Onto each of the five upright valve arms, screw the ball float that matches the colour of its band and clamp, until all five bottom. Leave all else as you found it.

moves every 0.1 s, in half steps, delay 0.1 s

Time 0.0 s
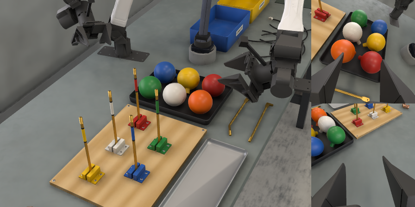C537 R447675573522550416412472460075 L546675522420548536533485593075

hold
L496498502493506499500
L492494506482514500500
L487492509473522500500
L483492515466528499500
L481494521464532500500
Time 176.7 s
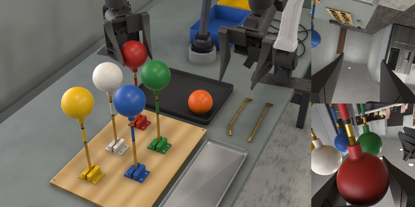C537 R488640498540492409592500540075 L544643458451539422586505449075

R501504573502488499500
R492504533500498500500
R488498477498510501500
R481496436498518501500
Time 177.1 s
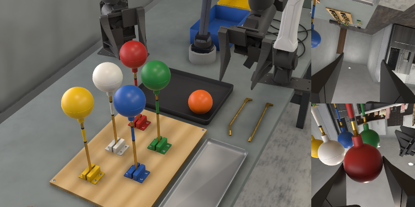C537 R484640505539492408592501539075 L544643458451539422586505449075

R491494415
R501492421498512501500
R510494470498500501500
R519496524499488498500
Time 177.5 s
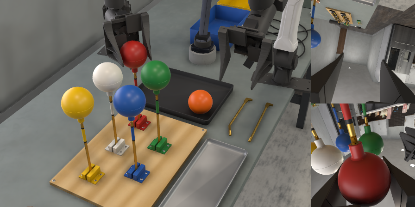C537 R486640495537493407593500537075 L544643458451539422586505449075

R520498566500480500500
R510502591502480499500
R498502575500490500500
R490502534500500500500
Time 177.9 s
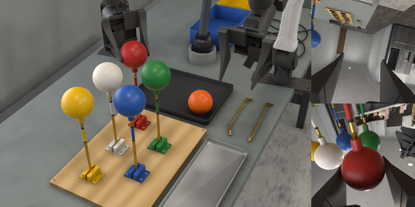C537 R485640504540493409592500540075 L544643458451539422586504449075

R484500477498510501500
R477500437496520502500
R485498429
R486496440498516501500
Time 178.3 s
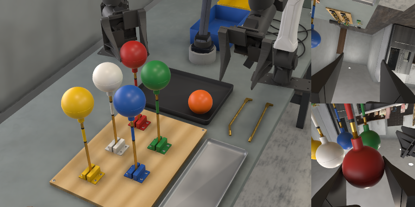C537 R485640501538492408593501538075 L544643458451539422586505449075

hold
hold
R475498481
hold
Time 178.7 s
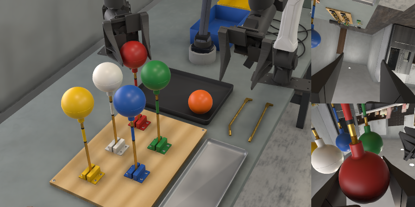C537 R486640497537492408593500537075 L544643458451539422586505449075

hold
R478498487498512501500
R496500504500502500500
R515502526502490499500
R523502563502482499500
R515502587502480499500
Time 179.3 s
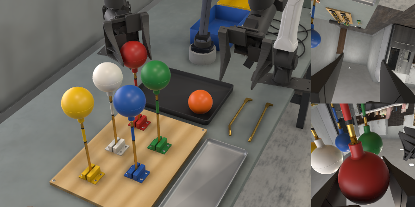C537 R487640498539492408592500539075 L544643458451539422586504449075

R505504572502488499500
R496502531500498500500
R491498473498510501500
R484496432498518501500
